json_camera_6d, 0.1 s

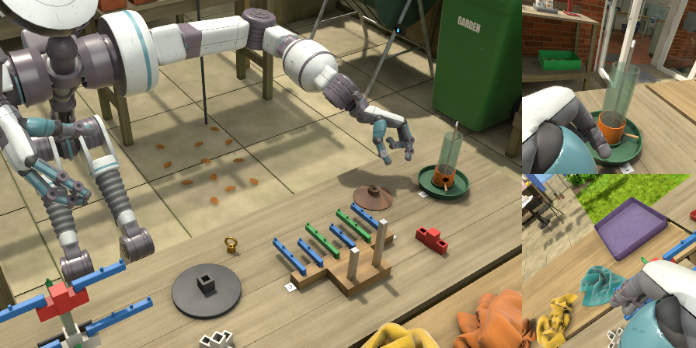R -328 -23 1059, 82 24 52, 7 86 -51, 119, tips 21 -14 152, 30 130 154, 6 130 155. L 398 -51 1669, 22 97 -6, -95 20 -24, 26, tips 21 -26 153, 22 -90 155, 8 -54 92. Camera 1079, 0 -79 -61
{"right": {"position": [-0.328, -0.023, 1.059], "rotation": [0.565, -0.460, -0.685, 0.074, 0.855, -0.513], "gripper": 0.119, "thumb": [0.021, -0.014, 0.152], "index": [0.030, 0.130, 0.154], "middle": [0.006, 0.130, 0.155]}, "left": {"position": [0.398, -0.051, 1.669], "rotation": [0.226, -0.112, -0.968, -0.949, 0.201, -0.244], "gripper": 0.026, "thumb": [0.021, -0.026, 0.153], "index": [0.022, -0.090, 0.155], "middle": [0.008, -0.054, 0.092]}}

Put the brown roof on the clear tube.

{"right": {"position": [-0.328, -0.023, 1.059], "rotation": [0.565, -0.460, -0.685, 0.074, 0.855, -0.513], "gripper": 0.119, "thumb": [0.021, -0.014, 0.152], "index": [0.030, 0.130, 0.154], "middle": [0.006, 0.130, 0.155]}, "left": {"position": [0.349, -0.033, 1.666], "rotation": [0.201, -0.125, -0.972, -0.959, 0.176, -0.221], "gripper": 0.027, "thumb": [0.021, -0.025, 0.153], "index": [0.022, -0.091, 0.155], "middle": [0.008, -0.054, 0.093]}}
